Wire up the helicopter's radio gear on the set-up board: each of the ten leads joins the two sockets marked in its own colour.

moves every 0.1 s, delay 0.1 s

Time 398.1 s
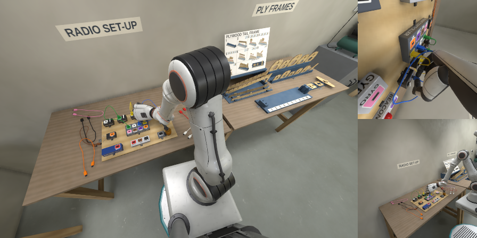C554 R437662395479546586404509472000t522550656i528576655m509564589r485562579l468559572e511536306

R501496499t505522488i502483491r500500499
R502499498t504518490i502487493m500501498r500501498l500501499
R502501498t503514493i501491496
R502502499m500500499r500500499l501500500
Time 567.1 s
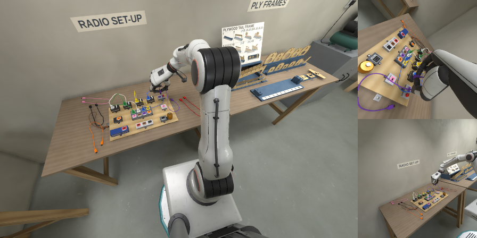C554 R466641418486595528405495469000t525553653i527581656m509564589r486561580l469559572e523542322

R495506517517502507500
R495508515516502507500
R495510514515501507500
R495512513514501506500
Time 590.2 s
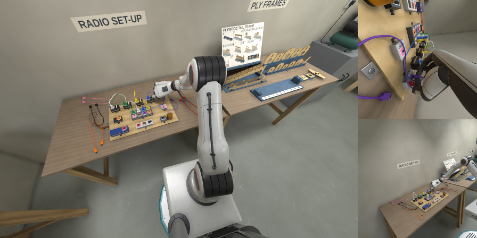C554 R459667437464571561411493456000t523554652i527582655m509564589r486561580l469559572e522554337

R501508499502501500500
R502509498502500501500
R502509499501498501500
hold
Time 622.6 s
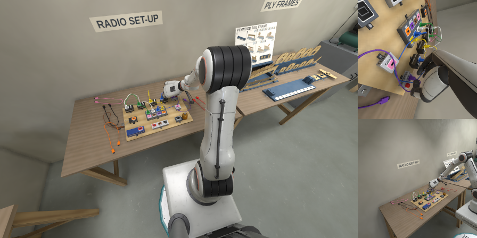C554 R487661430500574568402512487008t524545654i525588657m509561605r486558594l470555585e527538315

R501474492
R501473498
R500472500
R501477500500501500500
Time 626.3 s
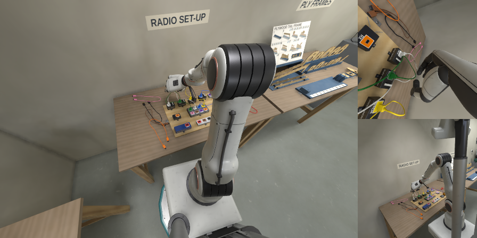C554 R500650428509579561401504509008t524545654i525588657m509561605r486558594l470555585e531534307

R559500506490529509500
R560499506491528509500
R559498506491528509500
R557497506491526508500
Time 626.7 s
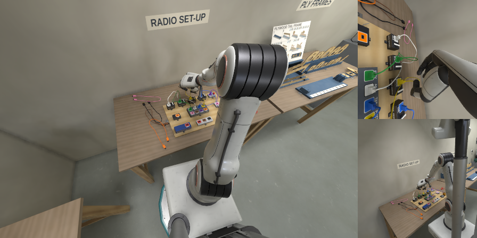C554 R526651430517589542414493550008t524545654i525588657m509561605r486558594l470555585e536534307

R554497506492524507500
R550498505493523506500
R548498505493522506500
R546499505493521505500
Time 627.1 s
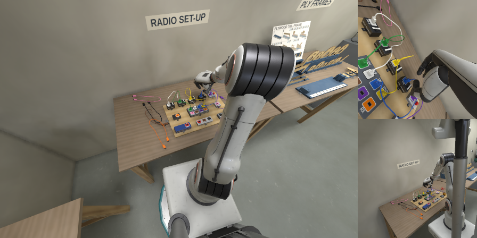C554 R546651432518595525435492576008t524545654i525588657m509561605r486558594l470555585e540536309

R545499505493520505500
R543500505494519505500
R543501505494519505500
R543503504494519505500
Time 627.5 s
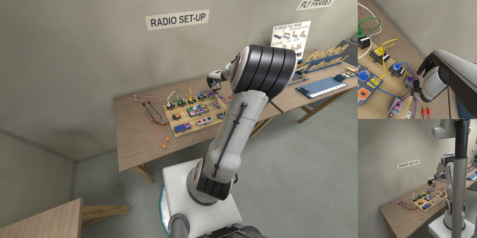C554 R568651434512599508465497594008t524545654i525588657m509561605r486558594l470555585e547539315

R543504504494519505500
R544507504493520506500
R544511504493520506500
R542518504494519505500
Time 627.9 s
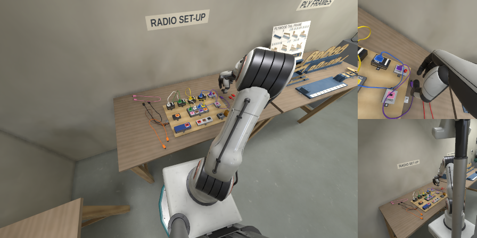C554 R587655435502600495494506600008t524545654i525588657m509561605r486558594l470555585e554546322

R536524503495516504500
R523526501497509501500
R510522500499503499500
R502512500
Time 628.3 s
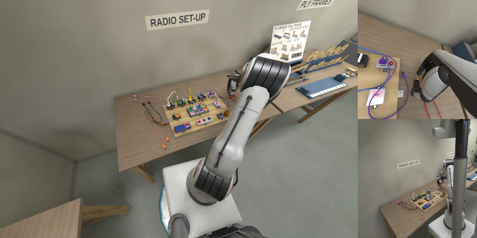C554 R600665436494599488513513598008t524545654i525588657m509561605r486558594l470555585e561553329

hold
hold
hold
R499499499
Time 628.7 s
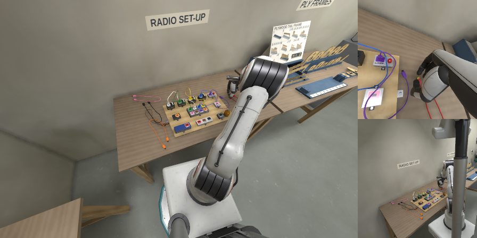C554 R600667436495599488513512598008t524545654i525588657m509561605r486558594l470555585e561553329

hold
hold
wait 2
R492501500501509500500
R485504500501517500500
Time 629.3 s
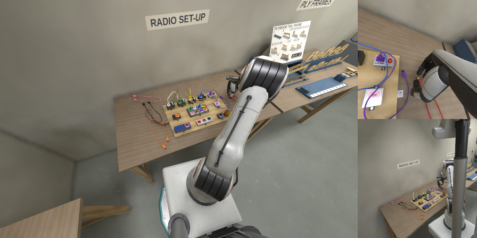C554 R599668437494599489518512598008t524545654i525588657m509561605r486558594l470555585e559553329

R486504499501515500500
R494502499501508500500
R499500499
hold
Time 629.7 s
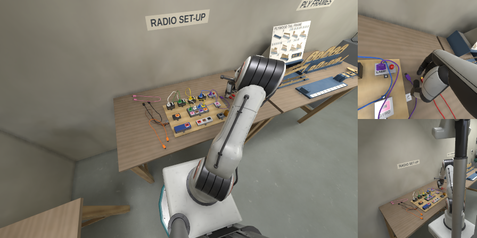C554 R596669437492599491532511594008t524545654i525588657m509561605r486558594l470555585e557551328

hold
hold
R493503501500496499500t500499500i500501500
R488507502500493499500
R488511501500493499500
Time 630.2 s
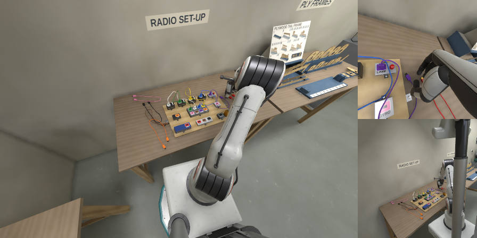C554 R594670437493599490529511595009t524545654i525589657m509562605r486558594l470555585e556552329

R492512500501493500500
R495513499
R498512499500498500500
R498509499
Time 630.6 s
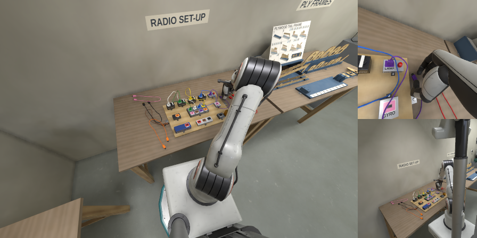C554 R591676438495599490521511597009t524545654i525589657m509562605r486558594l470555585e557553331

R499507499
R499504499
hold
hold
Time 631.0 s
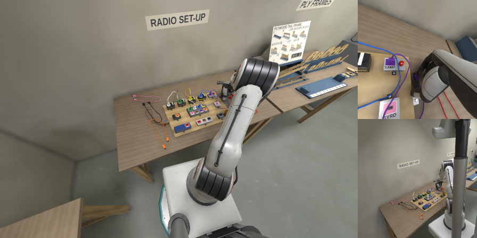C554 R591678439495599491520510597009t524545654i525588655m509562605r486558594l470555585e557555332

Rt500503500i500499501
Rt500505500i500497501
Ri500497501
Rt500504500i500496501
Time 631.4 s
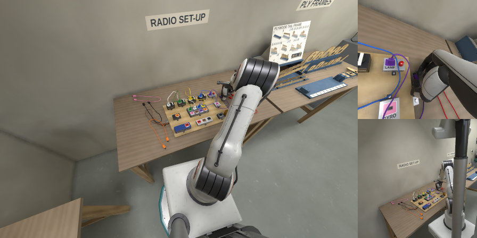C554 R591678439495599491521510597006t524547654i525587656m509562605r486558594l470555585e557555332

Rt500498500i500500501
Rt500500499i500499500l500500499
Rt500502499i500498499m500500497r500500497l500501497
R499500497t500504499i500496499m500500495r500500496l501500496
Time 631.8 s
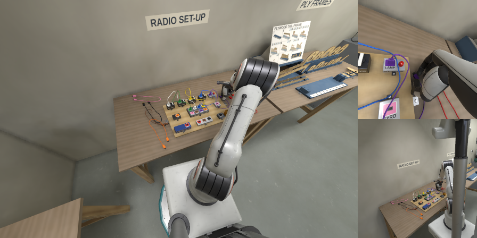C554 R591678439495599491521510597004t524548654i525585656m509562605r486558594l470555584e557555332

R499498497499499500500i500497499r500500496l501501496
R500497498500494500500i500498500m500500495r500500496l501501496
R501497499500488500500i500498500m500500496r500501496
R502498499500485500500t501503499m500500496r500501496l500501497
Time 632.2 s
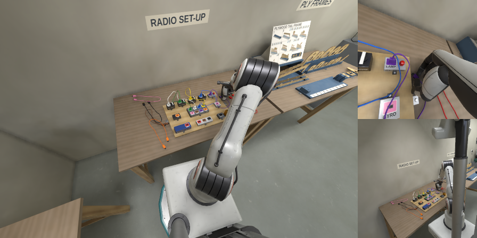C554 R591678438496599490514511598000t524551654i526582655m509562598r486558588l470557579e558555332

R501499499500485501500t501504499i501497499m500501496r500501497l500501497
R501499499500485501500t501505499i501496499m500501496r500501496l500501497
R502499499500485500500t501505498m500501496l500501497
R502499499501485500500i501495498m500501497r499501497
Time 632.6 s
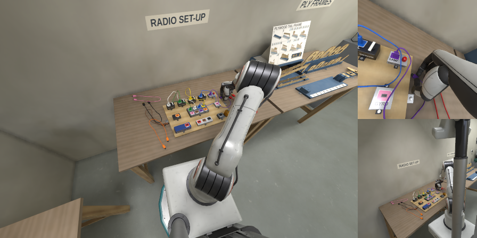C554 R592678438498599489491511599000t524552654i526582656m509563593r486559583l469558575e561558333

R501500499500486501500t501506498m500501497r499501497l500501498
R501500498500486501500r499502498
R501500498500485501500i500495498r500502498
R502500498500485501500
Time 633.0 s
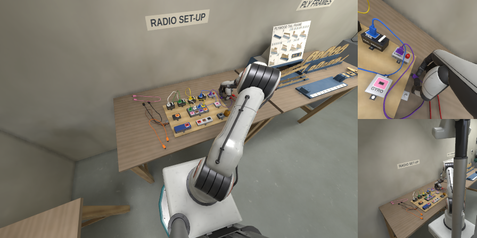C554 R592678438501599489468511594000t525552654i526582656m509564590r485560580l469559573e565562336

R502500499500486500500
R501500499500485500500
R501501498500486501500
R501501498499492501500
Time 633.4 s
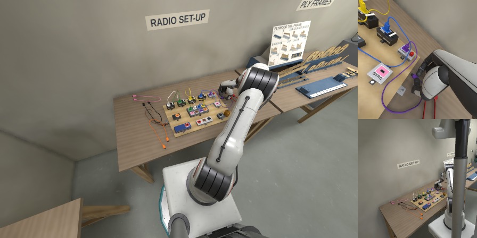C554 R593678438503599490450510586000t525552655i526581656m509564590r486561580l469559572e567566337

hold
hold
Rt500504498i500496498
Rt500501499i500499499
Rt500499500i500501500
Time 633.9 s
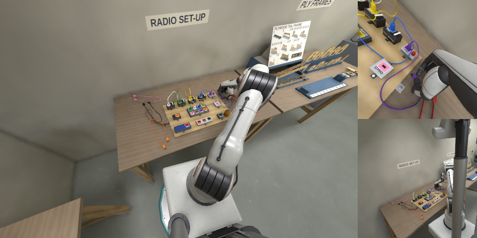C554 R593678438503599489443511582000t525552654i526582656m509564590r486561580l469559572e568568339

Rt500498500
R500499498t500497500i500502500
R500496499t500497500i499503500
R500488499t500496500i499505500
R499481499m500499506r500497504l501498503
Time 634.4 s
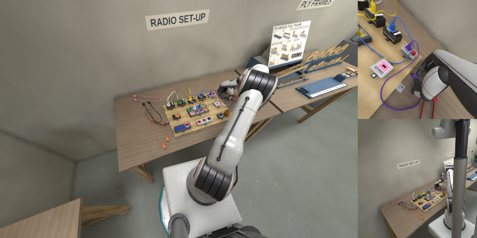C554 R593677438503599489444511582004t525549654i525585656m509564590r486561580l469559572e568567338

R500476498501503500500i500502501m500498510r500496505l501497505
R502474498501507500500m500498511r500498509l501497508
R506474497502516500500m500500508r500499505
R510480497504524501500m500500503r500500503l500500504
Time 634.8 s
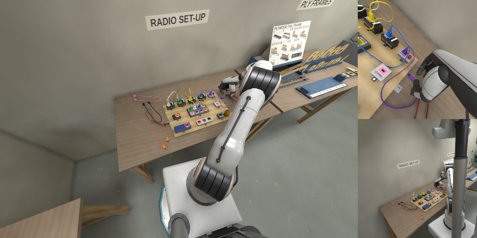C554 R594667438502600490451510587007t525546654i525588657m509561601r486558587l469556579e565560333

R512488496505528501500m500500503r500500503l501500502
R512496496504528500500r500500503l501500503
R511502496504526500500m500500502r500500503
R509505497504523500500r500500503l500500502
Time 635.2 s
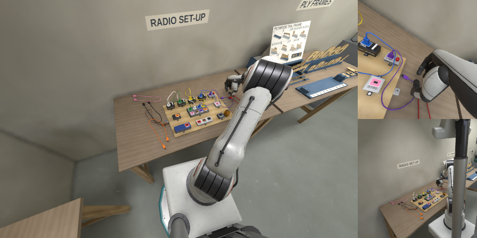C554 R599663437498600496485504599007t525546654i525588657m509561604r486557591l470556583e563553328

R506507497502517500500
R503509498501510499500
R501507499
R500502499500501499500
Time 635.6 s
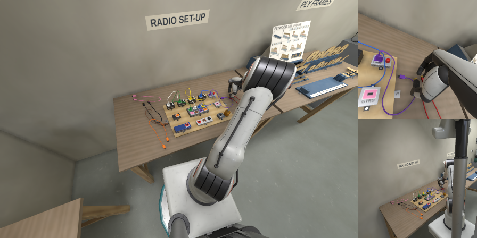C554 R602667437496600500513500599007t525546654i525588657m509561605r486557593l469556585e561551326

Rm499500501
hold
R497499499500499500500
R489503500501493500500
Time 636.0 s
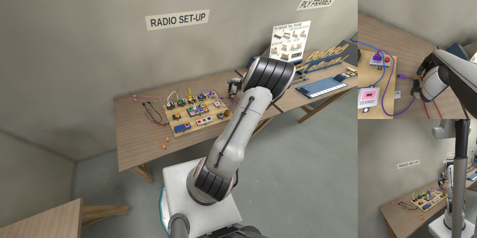C554 R602667437497600500513500599007t525546654i525588657m508561605r486557593l469556585e561551326

R481507501501486500500
R480510501500484500500
R485511501500486500500
R489513500500488500500
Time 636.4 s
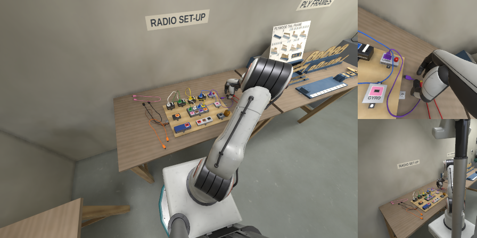C554 R596670437497600500496500600007t525546654i525588657m508561605r486557593l469556585e561552327

R493513500500491501500
R495513500500495501500
R497512499
R498509499
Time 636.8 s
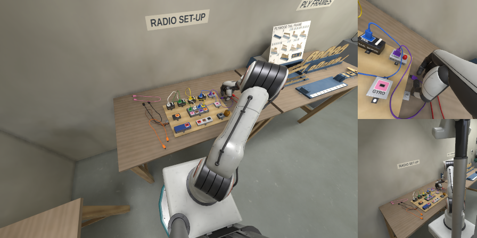C554 R592677438497600499482501598007t525546654i525588657m508561605r486557593l469556585e563557331

R499507499
hold
Ri499501501
Ri499501502
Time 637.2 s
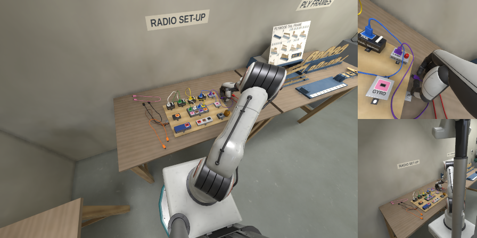C554 R592679438497600500483500598006t525546654i525587655m508561605r486557593l469556585e563557332

Rt500499501
Ri499502502
R499500497
R499497497i499502503
R499498496
R499500496
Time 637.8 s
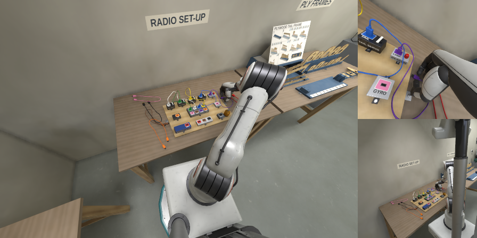C554 R592678438497600499482500598008t525545655i525588657m508561605r486557593l469556585e563556331

R499503497
R499506497i499500500
R499506497
hold
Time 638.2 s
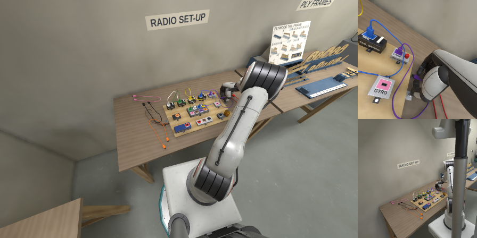C554 R592678437497600500483499599008t525545655i525588657m508561605r486557593l469556585e563557331

Rt500501500
hold
Rt500503500i500498501
Rt500505500i501495501
Ri501495500
Rt500503500i500495501
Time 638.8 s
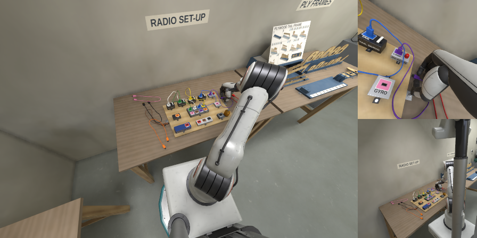C554 R592678437497600500483499599003t525549655i526585656m508561605r486557593l469556585e563557331

Rt500502500i500496501
Rt500498500i500501501
Rt500500498i500499499m500501499r500500499l501500499
Rt500504498i500496498m501500496r500500496l501500496
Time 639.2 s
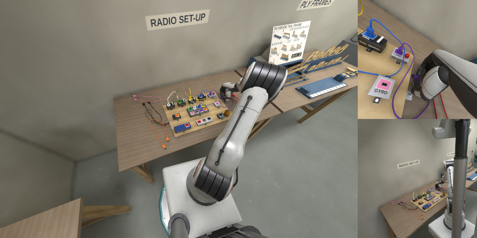C554 R592678437497600500483500599001t525550654i526583656m508561605r486557593l469556585e563557331

Rt501506497i501493497m501500495
R499499498i501494499m500500495r500500496l501501496
R499494498t501506498m500500495r500500496l501501496
R499489498i501494498m500500496r500500496
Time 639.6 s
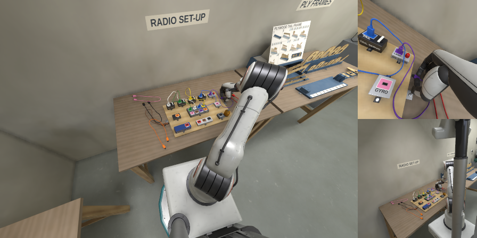C554 R592678437497600499483500598000t525551653i526581656m509562599r486557588l470557579e563556331

R500485499t501507498i501493497m500500496r500501496l500501497
R500481499m500500496r500501496l500501497
R500477499t501508497m500500496r499501496l500501497
R500478499m500500496r499501496l500501497
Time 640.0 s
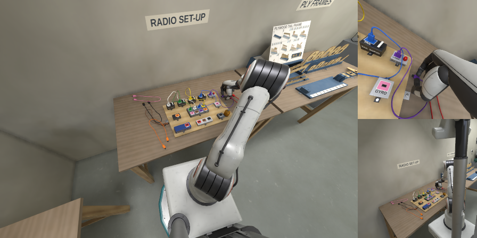C554 R592670437497600499483500598000t525551654i526581656m509562593r486558583l470558575e562553328

R500481499
R499489499m500502498r500502498l500501498
hold
hold
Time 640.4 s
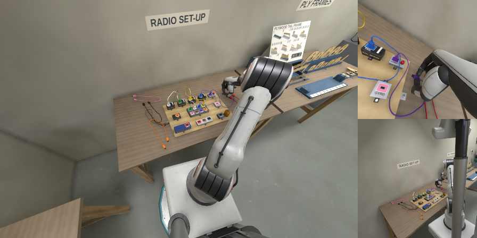C554 R592666437497600499483500598000t525551654i526581656m509563590r486559580l469559573e561551327

Rm500501499r499502499
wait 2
R494487500502499499500
R488473502503497498500
R481460504504491497500
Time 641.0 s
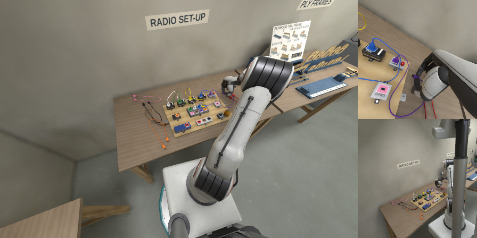C554 R590662437498600501481499598000t525551654i526581656m509564589r485561579l469559572e560551326

R476453505504485497500
R475448506504481496500
R476448505503478495500
R475449505503475494500
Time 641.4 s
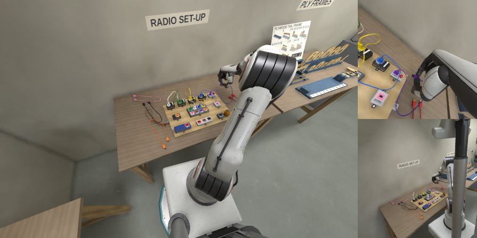C554 R580639441504600508454495589000t525551654i526581656m509564589r485561579l469559572e554544320

R475450505503473493500
R476451502503472492500
R477456497502472492500
R483468485499472493500
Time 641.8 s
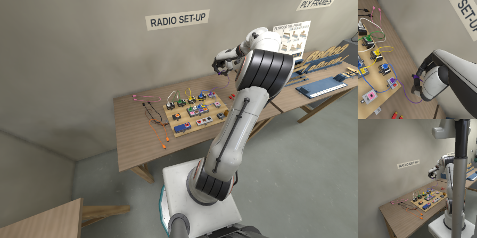C554 R570618442512598517422499562000t525551654i526581656m509564589r485561579l469559572e551543320

R489484473495472494500
R500508465490474495500
R509528463487474497500
R513541465485474499500
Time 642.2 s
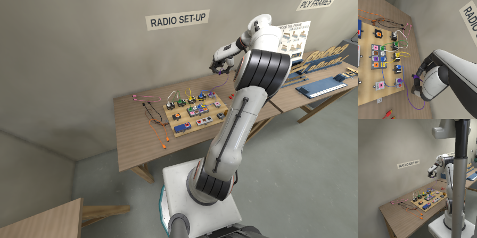C554 R568617431516598513405511531000t525551654i526581656m509564589r485561579l469559572e551544321

R512544468484474500500
R510547473485475501500
R508549477486477502500
R507550481486479503500
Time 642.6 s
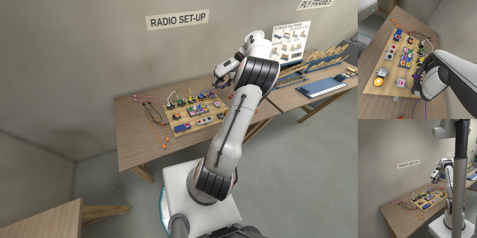C554 R573639416513599498402512486000t525551654i526581656m509564589r485561579l469559572e557556334

R506550483487482504500
R505549486489488504500
R504545488491493503500
R503535491493497502500
